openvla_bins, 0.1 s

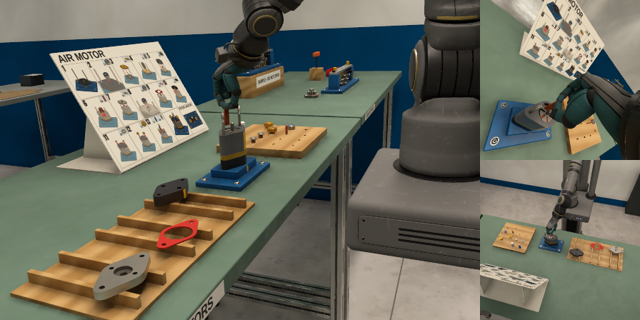R -26 -99 911, 2 94 35, -53 -29 80, 0, tips 15 32 90, 16 44 92, 5 37 53. Base. Camera 306, -5 -96 -29

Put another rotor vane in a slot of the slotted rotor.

128 130 129 128 128 128 2 128 128 128 128 128 128 128 128 128 128 128 128
